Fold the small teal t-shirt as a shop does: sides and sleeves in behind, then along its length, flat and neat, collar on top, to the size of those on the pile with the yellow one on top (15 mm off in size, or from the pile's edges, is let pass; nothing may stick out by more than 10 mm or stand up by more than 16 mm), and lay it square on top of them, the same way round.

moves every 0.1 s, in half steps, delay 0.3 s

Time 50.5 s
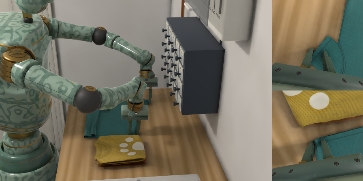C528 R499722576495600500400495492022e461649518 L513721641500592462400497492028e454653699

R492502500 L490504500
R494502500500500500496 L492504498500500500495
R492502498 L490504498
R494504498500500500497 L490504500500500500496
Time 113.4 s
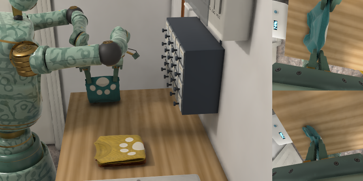C528 R476686637487599501508502400008e477624564 L447686633514599503508502400007e423626701

R500464506 L498464508
R498472506 L498470506
R499478504 L499478502
R499486502 L500488500
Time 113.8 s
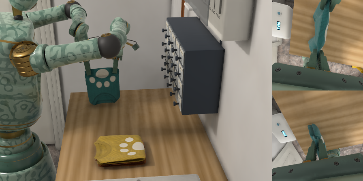C528 R475677640486599499508500400008e476618567 L447677635514599502507501400007e421620704

hold
hold
hold
hold
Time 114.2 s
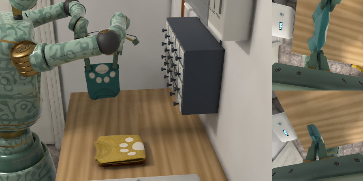C528 R475672640486599499508500400008e476616568 L447672636514599502507501400007e420617704

hold
L498498499
hold
hold
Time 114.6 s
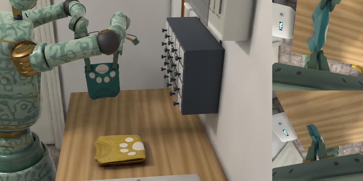C528 R475672641486599499508500400008e476616568 L447672636514599502507501400007e420617704

L498500499
hold
L498500499498500499500
hold
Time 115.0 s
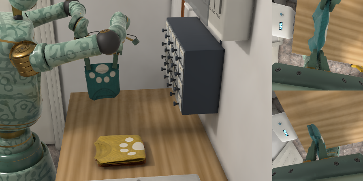C528 R475672641486599499508500400008e476616568 L447672636514599502507501400007e420617704

hold
hold
hold
hold
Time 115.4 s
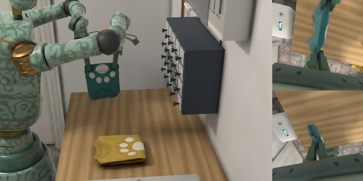C528 R475672641486599499508500400008e476616568 L447672636514599501507500400007e420617705

hold
hold
hold
hold
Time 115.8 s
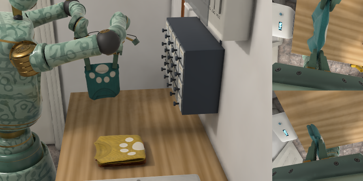C528 R475672641486599499508500400008e476616568 L447672636514599501507500400007e420617705

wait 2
R499496496498504499500 L497496501500504500500
R498494493498510499500 L496494505500510500500
R496494492500514500500 L496494507500514500500
R495492490500516500500 L495494509500516500500
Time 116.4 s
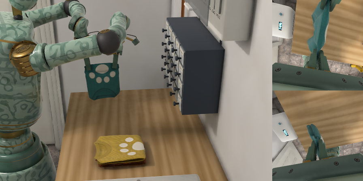C528 R475672640486599499507500400008e476615568 L447672636514599501507500400007e420617705

R495492488500520500500 L495492509500518500500
R495490488500522500500 L496490511500522500500
R495490488500522500500 L496490511500524500500
R494490486500524500500 L496490513500526500500
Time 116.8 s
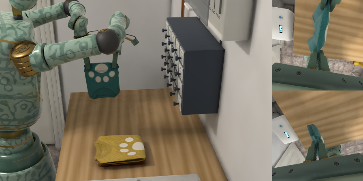C528 R475671639486599500498500400008e475614566 L446671638514599500498500400007e419618707

R492490485500528500500e493480477 L496490511500526500500
R490488484500528500500 L498488512499528502500
R490486486498528499500 L498488514501528503500e495518515
R488488486498528499500 L500488515500530500500
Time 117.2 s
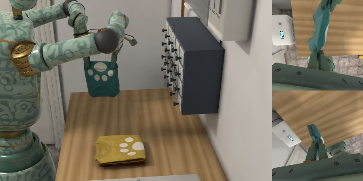C528 R474669636486599503479500402008e474611561 L445669640514599497479500402007e418620711

R488488486500530500500 L500488515500530500500
R487488483500532500500 L500488513500530500500
R486486485500530500500 L501488511500530500500
R486488485500530500500 L502488513500530500500
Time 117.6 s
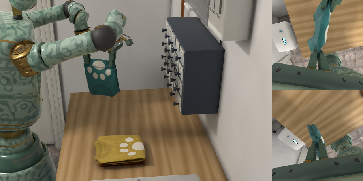C528 R472667633487599505462500407008e473608558 L445667643513599494462500408007e417623714

R485488487500530500500 L502488513500530500500
R483490486500530500500 L505490512502530501500
R483492488500528500500 L505494510502530501500
R485498489499528502500 L506498508500530500500e501522504
